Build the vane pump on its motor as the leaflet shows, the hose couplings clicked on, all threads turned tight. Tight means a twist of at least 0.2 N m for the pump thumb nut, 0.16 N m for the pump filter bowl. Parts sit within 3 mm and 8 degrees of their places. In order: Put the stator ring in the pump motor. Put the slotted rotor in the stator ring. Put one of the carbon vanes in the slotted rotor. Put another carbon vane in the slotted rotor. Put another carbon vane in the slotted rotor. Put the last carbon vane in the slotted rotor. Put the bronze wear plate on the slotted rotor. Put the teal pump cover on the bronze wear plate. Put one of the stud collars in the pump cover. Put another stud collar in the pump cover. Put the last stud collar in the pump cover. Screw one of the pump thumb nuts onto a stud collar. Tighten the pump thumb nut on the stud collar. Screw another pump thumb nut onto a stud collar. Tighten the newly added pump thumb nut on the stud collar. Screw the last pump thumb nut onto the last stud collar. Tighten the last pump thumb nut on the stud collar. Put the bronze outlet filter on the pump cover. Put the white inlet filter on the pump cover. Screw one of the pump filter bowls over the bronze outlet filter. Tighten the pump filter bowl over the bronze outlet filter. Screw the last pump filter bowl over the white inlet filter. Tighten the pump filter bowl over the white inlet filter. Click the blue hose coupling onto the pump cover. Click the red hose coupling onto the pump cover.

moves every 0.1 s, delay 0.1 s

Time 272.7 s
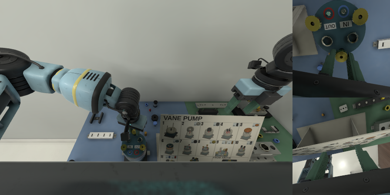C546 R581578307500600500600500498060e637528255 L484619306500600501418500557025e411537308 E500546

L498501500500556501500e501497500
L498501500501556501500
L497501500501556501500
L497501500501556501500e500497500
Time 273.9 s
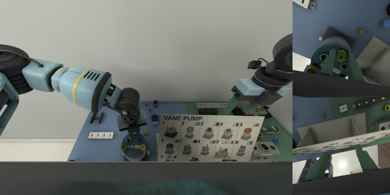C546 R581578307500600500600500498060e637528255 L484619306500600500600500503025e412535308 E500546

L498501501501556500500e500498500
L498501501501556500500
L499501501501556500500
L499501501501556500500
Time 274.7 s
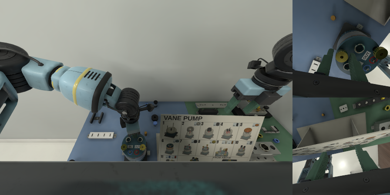C546 R581578307500600500600500498060e637528255 L484619306500600500516500401033e412534308 E500546

hold
L500500500500500500500
hold
hold
L500500500500477500500
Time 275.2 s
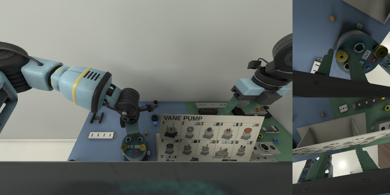C546 R581578307500600500600500498060e637528255 L484619306500600501516501401033e412534308 E500546

L500500500499454500500
L500500500499445500500
L500500500499445500500e501499500
L500500500499445500500
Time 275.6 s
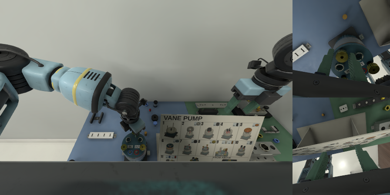C546 R581578307500600500600500498060e637528255 L484619306500600500579500439033e412534308 E500546

L500500500500445500500
L500501500500444500500
L500500500499444500500e500500500
L500500500499445500500
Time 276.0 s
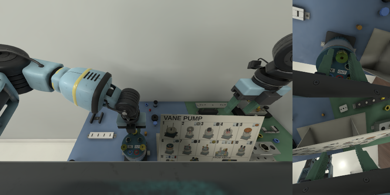C546 R581578307500600500600500498060e637528255 L484619306500600501600500508033e412535308 E500546

L500500500500445500500
L500500500500445500500
L500500500499445500500e499500500
L500500500499445500500
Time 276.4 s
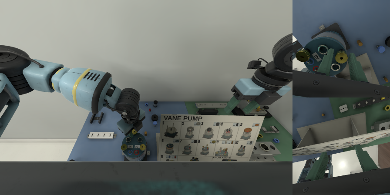C546 R581578307500600500600500498060e637528255 L484619306500600500552500585033e412536308 E500546

L500500500500445500500
L500500500500445500500
L500500500499445500500e499500500
L500500500499445500500
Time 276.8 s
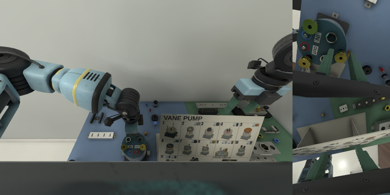C546 R581578307500600500600500498060e637528255 L484619306500600500482499598033e412536308 E500546

L500500500500445500500
L500500500500445500500
L500500500500445500500e500500500
L500500500499444500500
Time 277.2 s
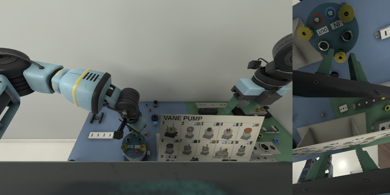C546 R581578307500600500600500498060e637528255 L484619306500600501410500543033e411537308 E500546

L500500500499448500500
L500501500500468500500
L500500500500489500500
hold
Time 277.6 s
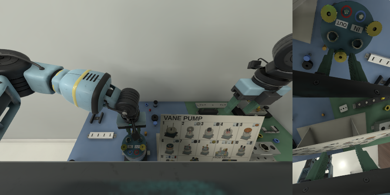C546 R581578307500600500600500498060e637528255 L484619306500600500400500495033e411538308 E500546

L500500500500500500488
hold
hold
hold
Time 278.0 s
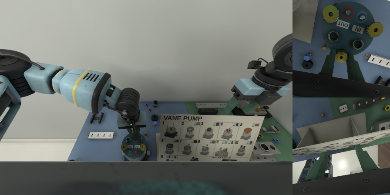C546 R581578307500600500600500498060e637528255 L484619306500600500400500495025e411538308 E500546

L498500500500504501500
L498500500500524500500e501496500
L498500500501544500500
L498500500501554500500
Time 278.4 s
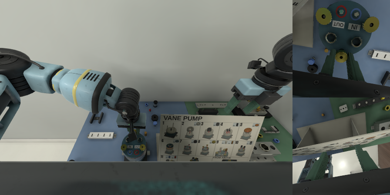C546 R581578307500600500600500498060e637528255 L484619306500600500404500528024e411537308 E500546

L498500500501556500500
L498500500501556501500e501496500
L498500500501556501500
L498500500500556501500
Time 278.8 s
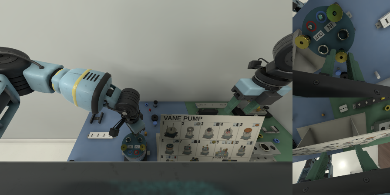C546 R581578307500600500600500498060e637528255 L484619306500600501457499590024e411536308 E500546

L498500500500556500500e500497499
L498500500501556500500
L498500500501556501500
L498500500501556501500e501497500
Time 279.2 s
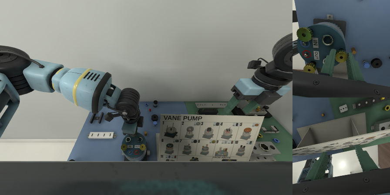C546 R581578307500600500600500498060e637528255 L484619306501600500528499596024e412536308 E500546

L498500501501556500500
L498500501501556500500
L498500501501556500500e501497500
L498500501501555500500
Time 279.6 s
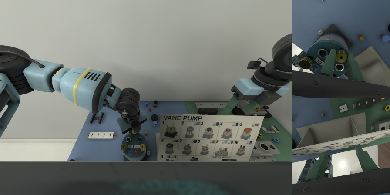C546 R581578307500600500600500498060e637528255 L484619306500600500594500534024e412535308 E500546

L498500501501555500500
L498500501501556500500e500498500
L498500501501556500500
L498500501501556500500
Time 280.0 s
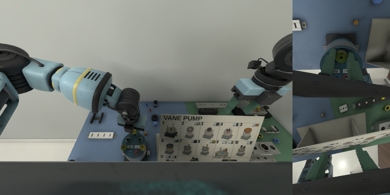C546 R581578307500600500600500498060e637528255 L484619306500600500588500453024e412535308 E500546

L499500501501556500500e501497499
L499500501501556500500
L499501501501552500510
L499500501501533500508
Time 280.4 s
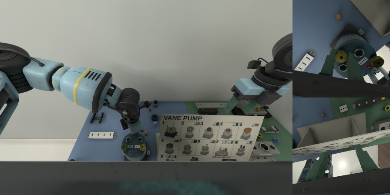C546 R581578308500600500600500498060e637528255 L484619306500600500535500406024e413534308 E500546

L499500501501512500500
hold
hold
hold
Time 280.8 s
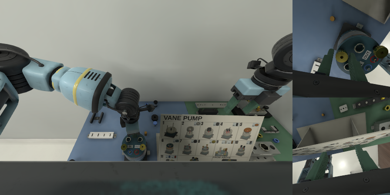C546 R581578308500600500600500498060e637528255 L484619307500600501516501401032e412535308 E500546

hold
hold
L500500499500477500500e502498501
L500500499499454500500
L500500500499446500500
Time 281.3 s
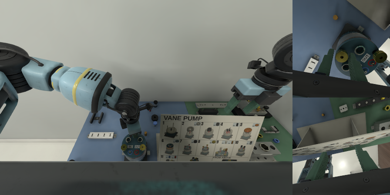C546 R581578307500600500600500498060e637528255 L484619306500600500548500412032e412534308 E500546

L500500501499445500500e500500499
L500501500499444500500
L500500500500444500500
L500500500500445500500
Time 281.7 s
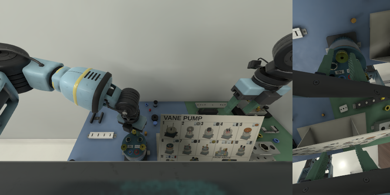C546 R581578308500600500600500498060e637528255 L484620306500600501597500477032e412535308 E500546

L500500500499445500500e500500500
L500500500499445500500
L500500500500445500500
L500500500500445500500
